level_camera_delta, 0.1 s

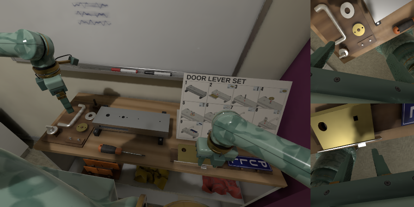R 190 502 222, 0 100 -1, 99 0 -11, 40. L -338 374 403, 0 100 0, 60 0 -80, 110. Base. Camera 584, 1 69 72, 100 -1 0

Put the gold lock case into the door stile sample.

R500501500 L500499500 B500500500
